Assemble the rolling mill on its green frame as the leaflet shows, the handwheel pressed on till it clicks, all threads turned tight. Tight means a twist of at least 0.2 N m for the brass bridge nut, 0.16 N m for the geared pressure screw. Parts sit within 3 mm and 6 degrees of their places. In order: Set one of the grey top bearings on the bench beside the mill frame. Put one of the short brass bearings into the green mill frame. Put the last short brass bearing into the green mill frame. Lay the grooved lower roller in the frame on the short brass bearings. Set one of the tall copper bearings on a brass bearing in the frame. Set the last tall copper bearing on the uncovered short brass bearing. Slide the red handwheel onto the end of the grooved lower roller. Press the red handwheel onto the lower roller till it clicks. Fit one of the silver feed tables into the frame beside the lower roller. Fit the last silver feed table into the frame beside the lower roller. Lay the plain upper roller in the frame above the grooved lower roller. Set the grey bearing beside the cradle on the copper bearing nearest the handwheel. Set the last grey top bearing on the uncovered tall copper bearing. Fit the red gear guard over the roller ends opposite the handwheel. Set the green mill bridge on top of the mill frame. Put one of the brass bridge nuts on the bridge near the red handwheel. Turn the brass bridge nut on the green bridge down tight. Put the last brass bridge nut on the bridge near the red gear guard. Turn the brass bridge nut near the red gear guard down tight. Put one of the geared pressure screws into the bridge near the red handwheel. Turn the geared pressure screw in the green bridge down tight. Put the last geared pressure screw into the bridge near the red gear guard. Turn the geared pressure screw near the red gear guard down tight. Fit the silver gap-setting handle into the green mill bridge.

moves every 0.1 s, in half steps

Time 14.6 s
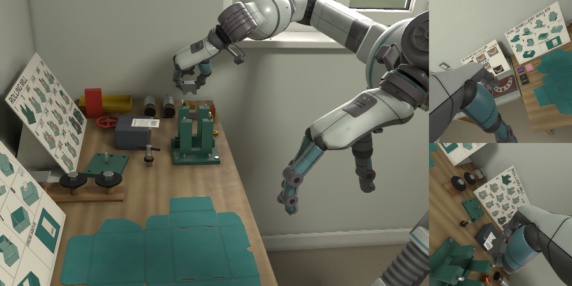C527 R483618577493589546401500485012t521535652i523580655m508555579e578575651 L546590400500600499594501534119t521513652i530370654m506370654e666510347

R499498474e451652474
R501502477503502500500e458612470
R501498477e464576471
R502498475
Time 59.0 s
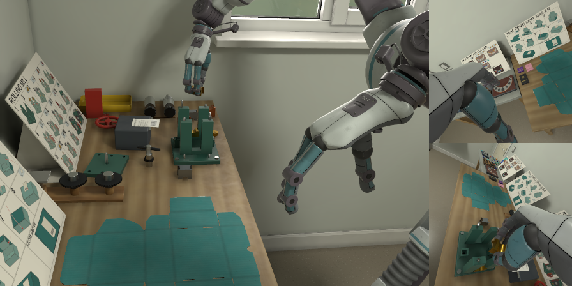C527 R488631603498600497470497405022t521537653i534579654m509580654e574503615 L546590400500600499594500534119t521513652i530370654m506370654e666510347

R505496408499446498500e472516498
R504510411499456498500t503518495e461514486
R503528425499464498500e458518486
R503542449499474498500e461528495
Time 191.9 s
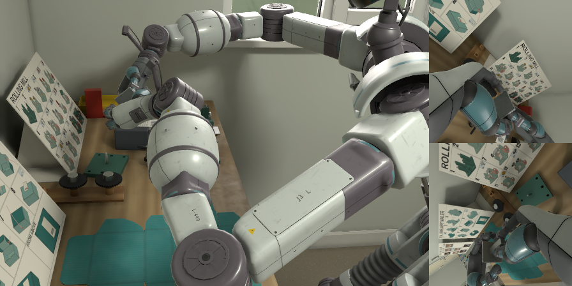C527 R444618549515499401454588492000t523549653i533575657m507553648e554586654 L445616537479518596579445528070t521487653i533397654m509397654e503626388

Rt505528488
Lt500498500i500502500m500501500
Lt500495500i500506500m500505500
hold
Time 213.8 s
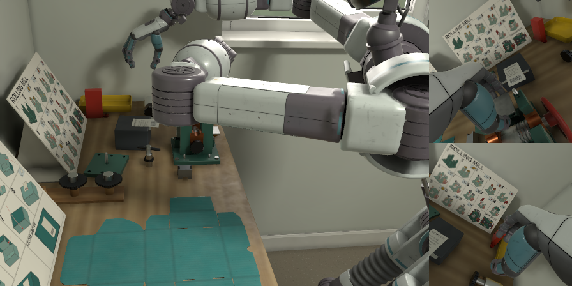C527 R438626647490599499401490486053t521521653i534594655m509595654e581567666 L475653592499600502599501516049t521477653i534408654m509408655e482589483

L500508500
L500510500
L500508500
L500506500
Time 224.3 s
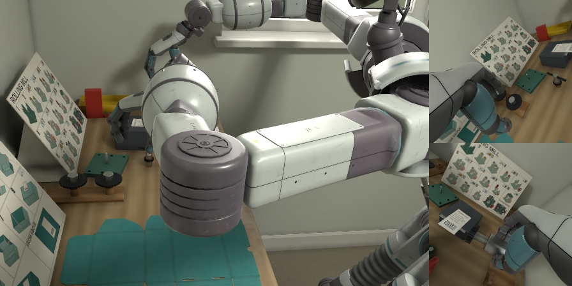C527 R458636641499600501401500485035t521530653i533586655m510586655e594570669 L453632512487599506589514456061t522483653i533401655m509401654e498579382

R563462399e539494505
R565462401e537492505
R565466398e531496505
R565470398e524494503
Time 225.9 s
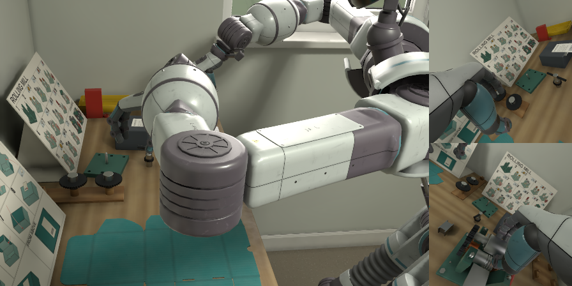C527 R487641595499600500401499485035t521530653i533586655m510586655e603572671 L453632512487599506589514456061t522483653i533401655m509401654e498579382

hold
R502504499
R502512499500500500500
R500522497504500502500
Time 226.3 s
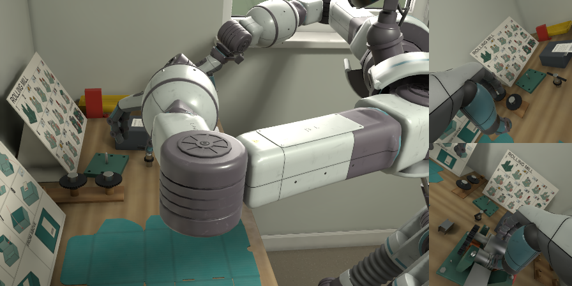C527 R487644595499600501401499485035t521530653i533586655m510586655e603572671 L453632512487599506589514456061t522483653i533401655m509401654e498579382

R500526497507500502500
R502526499506500500500
R502518499504498502500
R502514499e493498498
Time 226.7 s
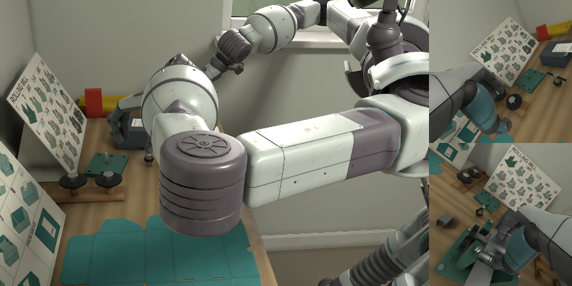C527 R487650595498600505401499484035t521530653i533586655m510586655e600574671 L453632512487599506589514456061t522483653i533401655m509401654e498579382

R502510499500500500500
R502506499
R502504499
R502502496
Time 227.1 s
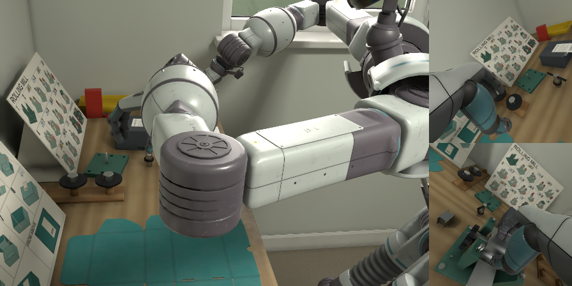C527 R487653595498600505401499484035t521530653i533586655m510586655e599574671 L453632512487599506589514456061t522483653i533401655m509401654e498579382

R500498494
R502494493
R503494495
R502498499494500500500
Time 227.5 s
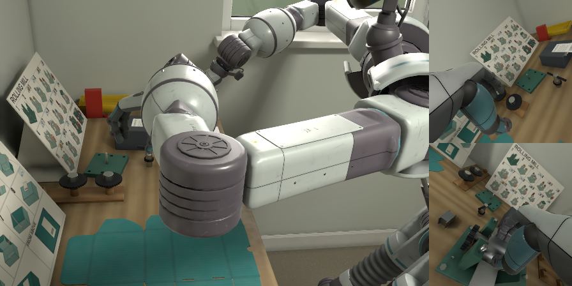C527 R487653594498600505401499484035t521530653i533586655m510586655e599574671 L453632512487599506589514456061t522483653i533401655m509401654e498579382

R501502502490500498500t502531490i499485496m498485494
R500504503489500499500
R498504504489500499500
R500502506489500499500
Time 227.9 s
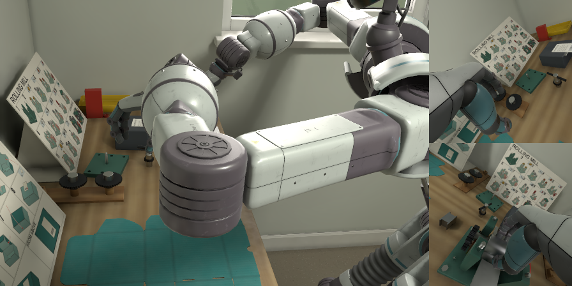C527 R487656594499600497401499484035t521530653i534586655m508586654e601575671 L453632512487599506589514456061t522483653i533401655m509401654e498579382

R501502504489500499500
R501502502
R501500502
R500496500
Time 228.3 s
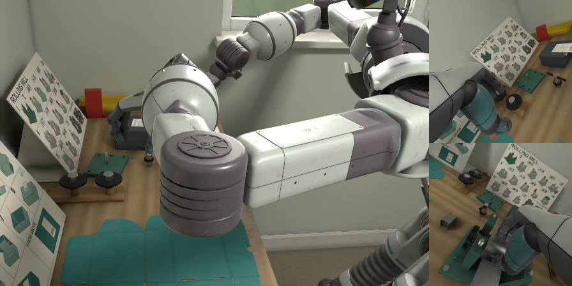C527 R487657595499600493401498484035t521530653i534586655m508585654e603576671 L453632512487599506589514456061t522483653i533401655m509401654e498579382

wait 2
R500500500t501516496i499492498m500492497
R500498500t501500500i500499500m500499500
Rt500499500i500501500m500501500
R502496499i500501500m500501500
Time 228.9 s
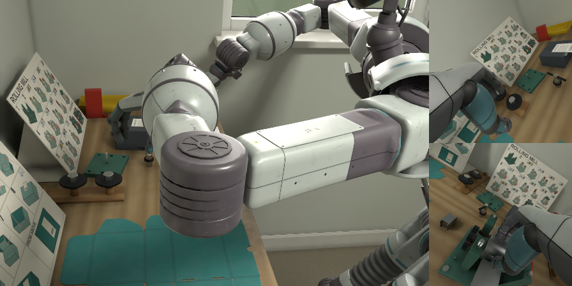C527 R487657595499600493401498484040t521527653i534587655m508587654e603576671 L453632512487599506589514456061t522483653i533401655m509401654e498579382

Rt500501500i500501500m500501500
Rt500500499i500501500m500501500
R500500500t500496500i500505500m500505500
Rt500493500i500509500m500509500
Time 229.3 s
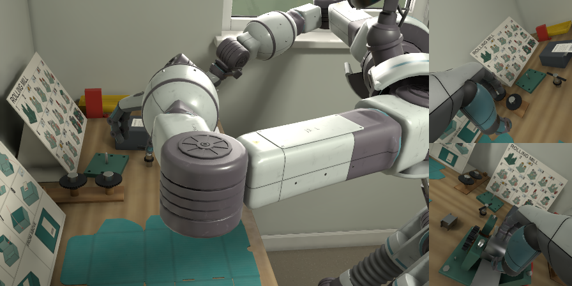C527 R487657595499600493401498484045t521525653i534591655m508591655e603576671 L453632512487599506589514456061t522483653i533401655m509401654e498579382

Rt500495501i500506500m500506500
Ri500502500m501502500
R500492500t501500500
R500474500
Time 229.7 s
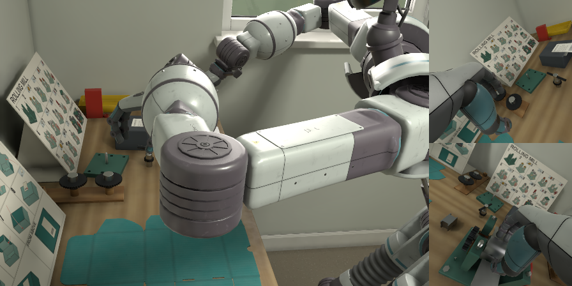C527 R487655595499600493401498484053t521521653i534595655m509595655e603576671 L453632512487599506589514456061t522483653i533401655m509401654e498579382

R500454500
R500440500e508480501
R500426503502504499500t500504500i500495500m500496500
R498412507500510497500t500505500m500495500
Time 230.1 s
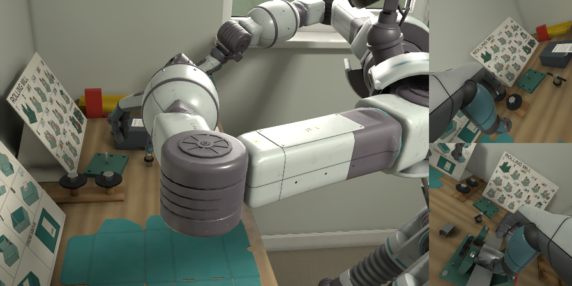C527 R487641595499600493401499487048t522523653i534592655m509592655e605573671 L453632512487599506589514456061t522483653i533401655m509401654e498579382

R498418531502522496500t500501500i500499500m500499500
R496436568502538496500t500508499i499496499m500496499
R496468589503548495500t500501500i500499500m500499500e525494502
R497500591502554493500t500502500i500497500m500498500
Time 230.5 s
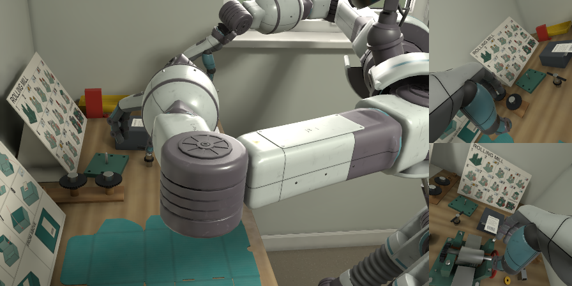C527 R487630610501600494401502516041t522528653i534589655m509589654e610571672 L453632512487599506589514456061t522483653i533401655m509401654e498579382

R495520582502558493500t500498500i500501500
R497530572503560492500
R496530565505558493500i500501500
R495532561503558495500m500501500e472488495
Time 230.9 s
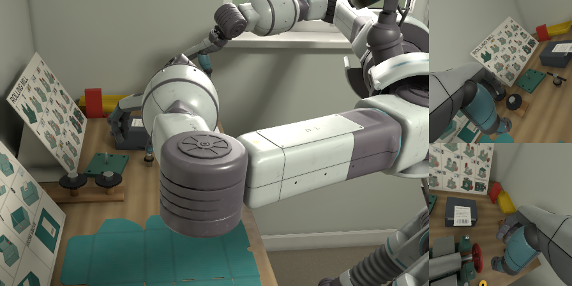C527 R486636625503600493418507557042t522527653i533590655m509589654e608572672 L453632512487599506589514456061t522483653i533401655m509401654e498579382

R496534559502558493500e468488496
R496534562499558493500e468494496
R497542566499558493500e466496495
R497548572500558494500
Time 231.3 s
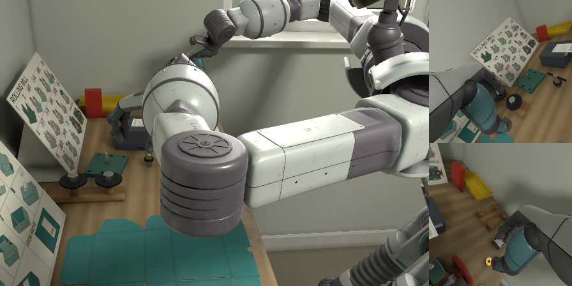C527 R486644639504599489451512586043t522526653i534589655m509590654e602570671 L453632512487599506589514456061t522483653i533401655m509401654e498578382

R497554575500554494500
R498556574499544496500
R500558564500532497500
R500556548500524497500
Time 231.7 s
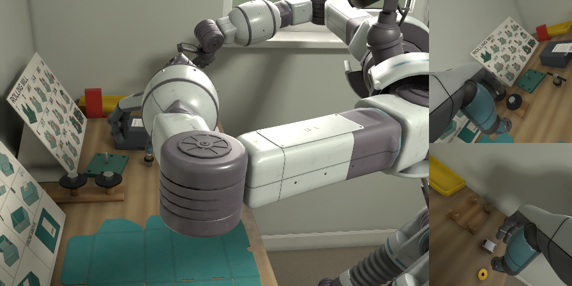C527 R485656654503599486479514597043t522526653i534589655m509590654e598573670 L453632512487599506589514456061t522483653i533401655m509401654e498579382

R498546531502516499500
R498538515500508500500e487502498
R500526506
R501510502
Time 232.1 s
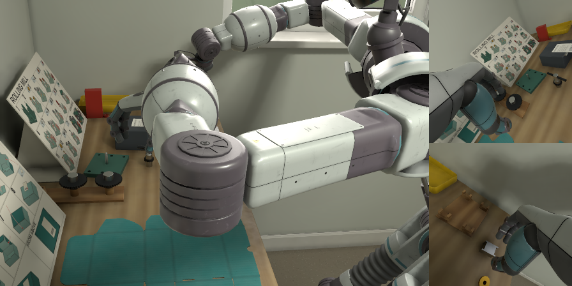C527 R485663657503599485484515598043t522526653i534589655m509590654e595574670 L453632512487599506589514456061t522483653i533401655m509401654e498578382

hold
hold
hold
R492510499
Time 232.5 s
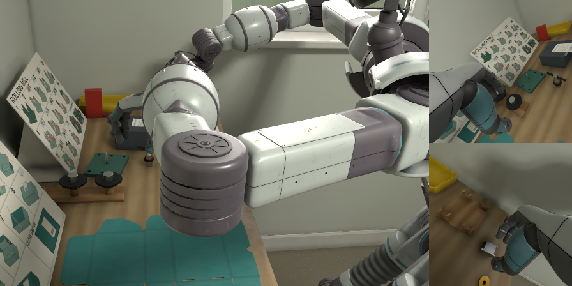C527 R485663657502599486484514598043t522526653i534589655m509590654e595574670 L453632512487599506589514456061t522483653i533401655m509401654e498578382

R486520499503498500500
R486528499
R487530501500498500500
R492528499500498500500
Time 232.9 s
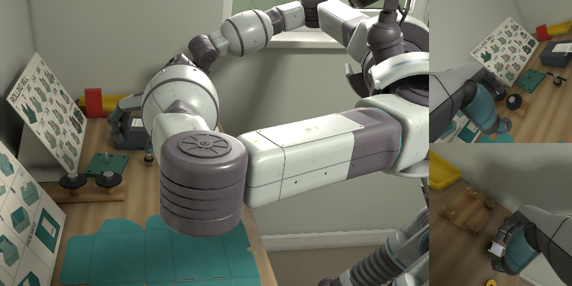C527 R482669657503599486483514598043t522526653i534589655m509590654e591575669 L453632512487599506589514456061t522483653i533401655m509401654e498578382

R497524500
R503520500
R500514500
R500508500
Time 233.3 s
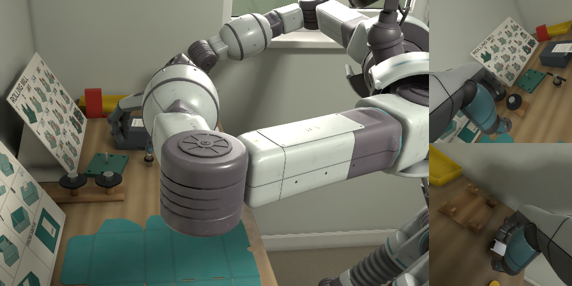C527 R482673657503599487483513598043t522526653i534589655m509590654e590577669 L453632512487599506589514456061t522483653i533401655m509401654e498578382

hold
hold
Rt500501500i500498500m500498500
Rt500504500i500495500m500495500
Ri500495500
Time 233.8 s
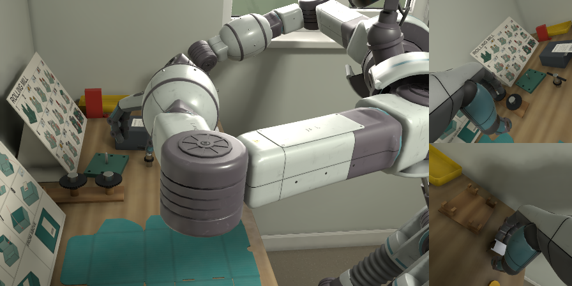C527 R482673657503599487483513598037t522529653i534586655m509586654e590577669 L453632512487599506589514456061t522483653i533401655m509401654e498578382

Rt500504500i500495500m500495500
Rt500503500i500495500m500495500
Rt500503500i500495500m500495500
Rt500503500i500494500m500495500
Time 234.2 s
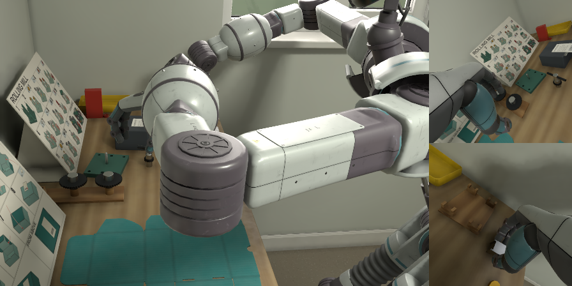C527 R482673657503599487483513598028t522533653i534580655m509581655e590577669 L453632512487599506589514456061t522483653i533401655m509401654e498578382

Rt499503500i500501500m500501500
Rt499504500i500502500
Rt501510498i499493498m499494498
Rt502521494i498486496m499487496
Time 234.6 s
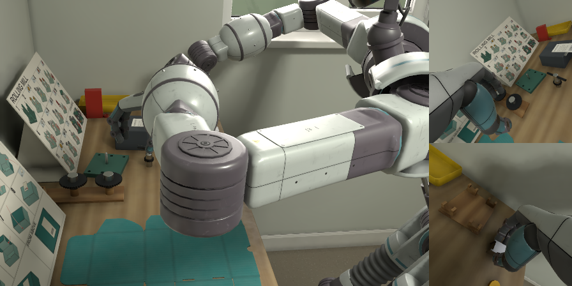C527 R482673657503599487483513598023t521536653i533579655m509580654e590577669 L453632512487599506589514456061t522483653i533401655m509401654e498578382

Rt503529489i498482494m499483493
Rt503529489i498484495m499486494
Rt503530489i498483495m499485494
hold
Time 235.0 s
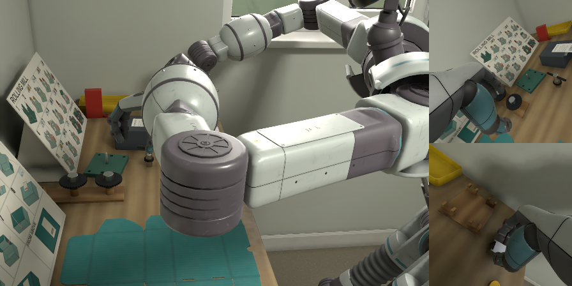C527 R482673657503599487483513598021t521536653i534578655m509578654e590577669 L453632512487599506589514456061t522483653i533401655m509401654e498578382

hold
hold
R499482498
R499464496e510484502
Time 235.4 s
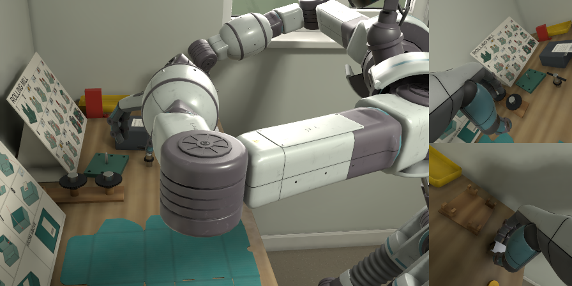C527 R482671657503599487483513598021t521536653i534577655m509578654e590576669 L453632512487599506589514456061t522483653i533401655m509401654e498579382

R501448483e506480500
R505440466e506484500
R505434448e499482498
R504430432e492474497
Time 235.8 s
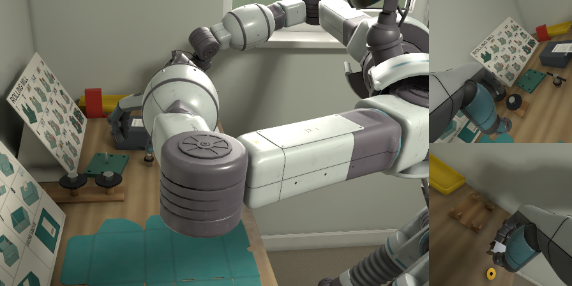C527 R483658648502599487483513598021t521536653i534577655m509578654e591573669 L453632512487599506589514456061t522483653i533401655m509401654e498579382

R506428415500502500500e481472493
R505424405500504500500e472470490
R506426401e464470486
R508432403499502498500e461464483
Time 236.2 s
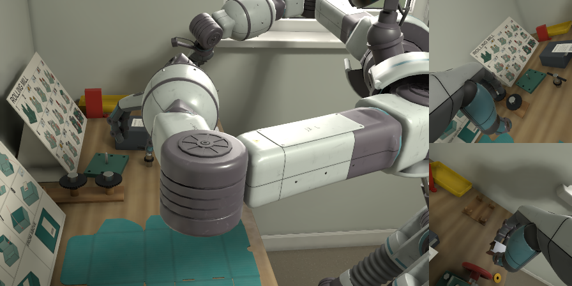C527 R484642628501599487485513598021t521536653i534577655m509578654e587566667 L453632512487599506589514456061t522483653i533401655m509401654e498578382

R507444411
R505452421500502497500
R504470432
R504490441
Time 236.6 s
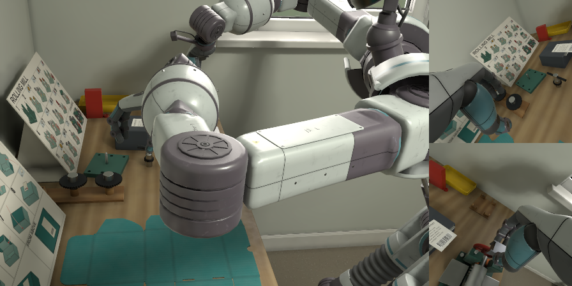C527 R486634612501599488486512598021t521536653i534577655m509578654e578561664 L453632512487599506589514456061t522483653i533401655m509401654e498579382

R502510463
R500520484
R500516497e497500500
Re499496498
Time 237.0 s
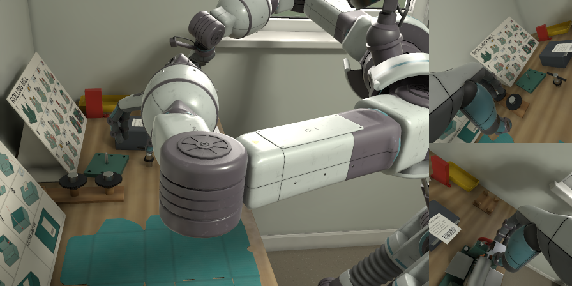C527 R486637608502599487486513598021t521536653i534577655m509578654e574561662 L453632512487599506589514456061t522483653i533401655m509401654e498579382

hold
hold
R500502497500502503500
R497506497
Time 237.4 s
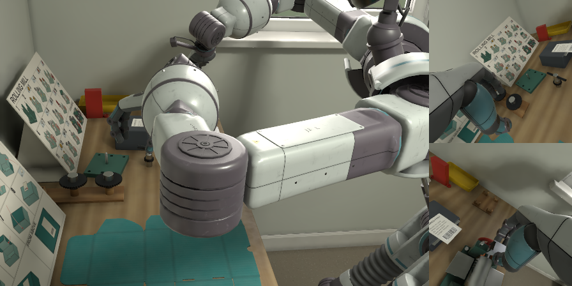C527 R486637608500599487487513598021t521536653i534577655m509578654e574561662 L453632512487599506589514456061t522483653i533401655m509401654e498579382

R499508498501502502500
R500506500
R500504500
R500504500
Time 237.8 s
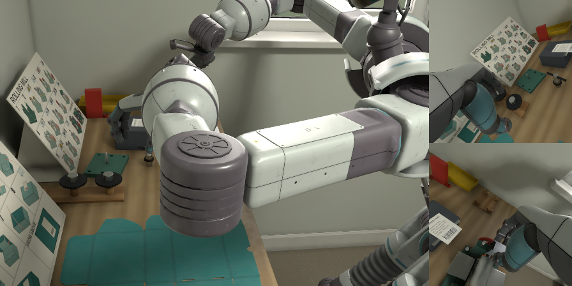C527 R485639608500599488487512598021t521536653i534577655m509578654e573561662 L453632512487599506589514456061t522483653i533401655m509401654e498579382

R500504500
R500506500
R500506500
R500504500
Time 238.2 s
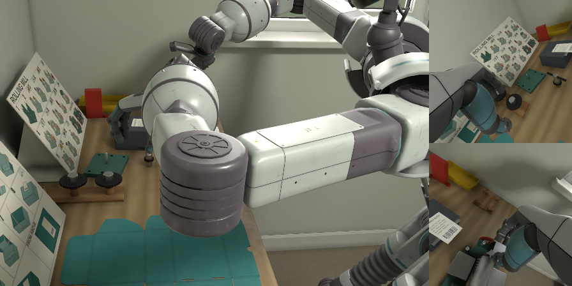C527 R485641608500599488487512598021t521536653i534577655m509578654e573562662 L453632512487599506589514456061t522483653i533401655m509401654e498579382

hold
R502500499
hold
hold
R500508500
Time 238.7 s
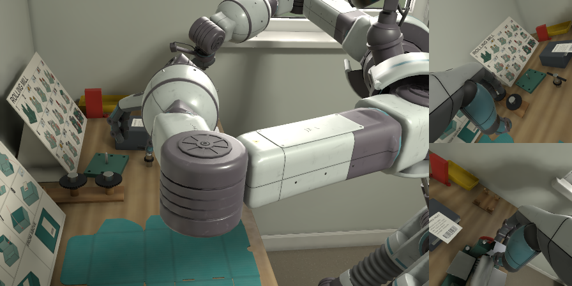C527 R485641608500599488487512598021t521536653i534577655m509578654e573562662 L453632512487599506589514456061t522483653i533401655m509401654e498579382

R500516500
R500522500
R500522500e496504498
R500520500e496502498
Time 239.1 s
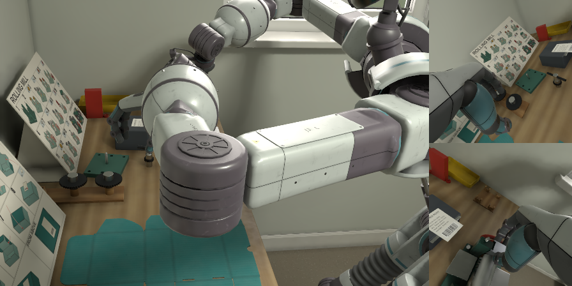C527 R485646608500599488487512598021t521536653i534577655m509578654e572564662 L453632512487599506589514456061t522483653i533401655m509401654e498579382

R500516500e497504500
R500510500e498504501
R500504500
hold
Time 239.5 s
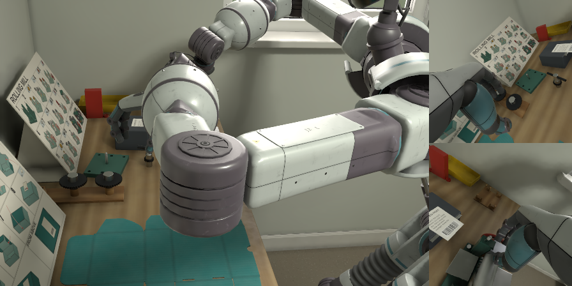C527 R485648608500599488487512598021t521536653i534577655m509578654e572565662 L453632512487599506589514456061t522483653i533401655m509401654e498579382

hold
hold
Rt502520494i498489496m500490496
Rt500505499i500497499m500498499
R500496500t500499500i500501500m500501500
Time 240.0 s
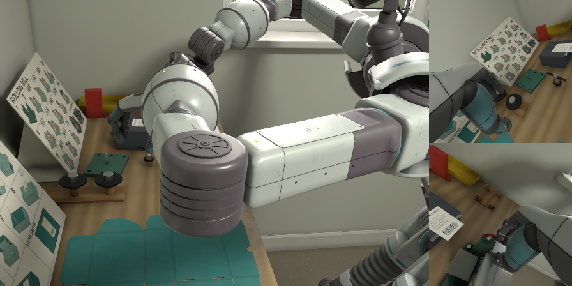C527 R485648608500599488487512598023t521535653i534578655m509579654e572565662 L453632512487599506589514456061t522483653i533401655m509401654e498579382

hold
Ri500501500
Rt500499500m500501500
Rt500496500i500503500m500504500
Rt500494500i500507500m500507500
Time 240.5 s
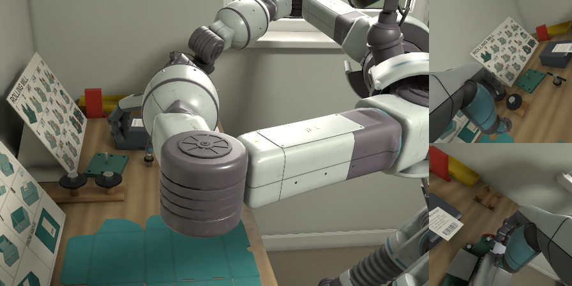C527 R485648608500599488487512598029t521532653i534581655m509582655e572564662 L453632512487599506589514456061t522483653i533401655m509401654e498579382

Rt500496501i500506500m500505500
Rm500502500
R500496500t500501500 L503502503500502500500t500498500i500502500m500502500
R500480500 L509506513502504499500t500495500i500505500m500505500
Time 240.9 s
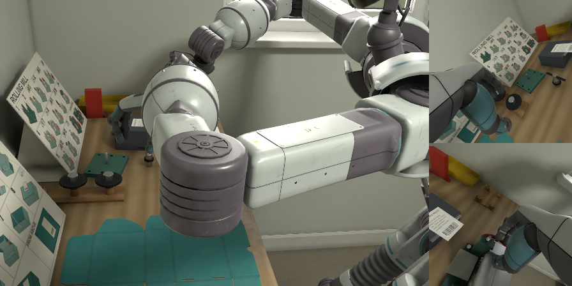C527 R485647608500599488487512598036t521530653i534586655m509586655e572564662 L454632513487599506588514455059t522482653i533403655m509403654e498579382

R498464501 L518514527500508497500i500505500m500505500
R492454512500492500500 L527522540499514498500t500496500i500505500m500505500
R481450527503482500500e524482506 L535526552499522498500t500496500i500505500m500505500e481506530
R469454546504470502500e535484509 L541530559497536497500t500496500e483504529
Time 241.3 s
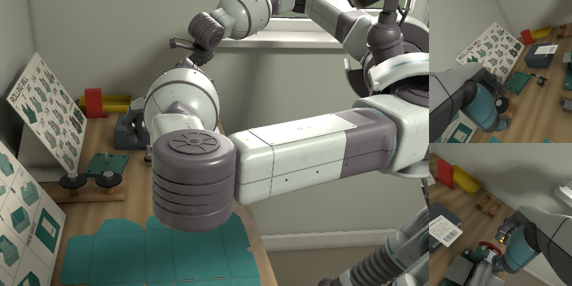C527 R482637612501599489478511597035t521531653i534586655m509586655e575562663 L460637522490599507582512444047t522476653i533409655m509410654e494581387

R462462560505458503500e544494514 L543534564496546495500t500496500e481506533
R463474561508450503500 L540536561496552493500t500496499i500503499m500502499e482504531
R467480553510444505500 L539534559496556493500t499499500i500501500m499500500
R470484548508444506500 L536532556495558494500
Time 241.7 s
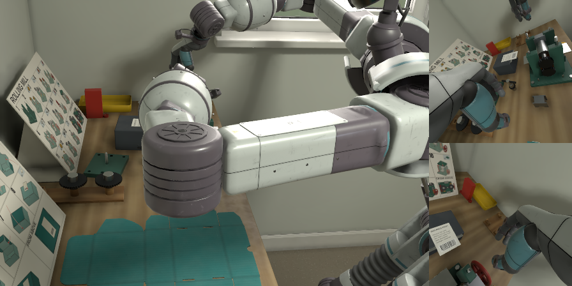C527 R475631624503600496443505582035t521531653i534586655m509586655e585562666 L470645535496600505553506416042t521473653i533412655m509411654e490581394

R473486545508444509500 L539538556495556494500m500499500
R474488544506442510500 L539544559496550495500
R476490542504442510500e562520513 L537548558495542497500e475512562
R474490544504444510500 L532548546496530498500e480514553
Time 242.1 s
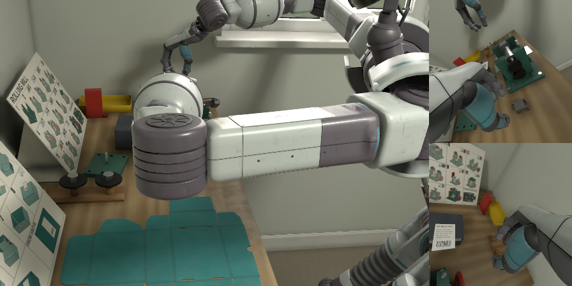C527 R469628634498600501414498550035t521531653i534586655m509586655e597566669 L478654548499600500521500402043t521474653i533411655m509410654e485583407

R473490545503444513500 L523544533499518498500e488522537
R468494552502442511500 L513540515502510499500e495522518
R465494557499444511500 L504528507e498514510
R463502561499454511500 L501518502500502500500e498510504
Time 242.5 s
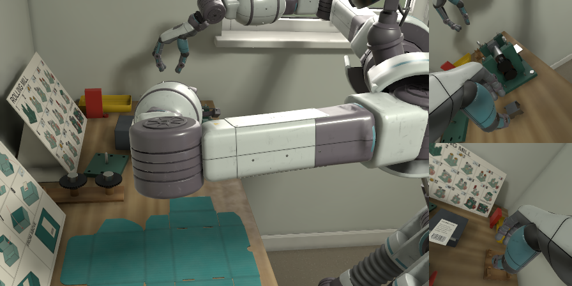C527 R462627645491600501401491511035t521531653i534586655m509586655e604569671 L480662551500600500514500401043t521474653i533411655m509410654e483587412

R465510563498464510500 L500506500
R474524547498476507500
R484528527500486506500
R494520511500492503500
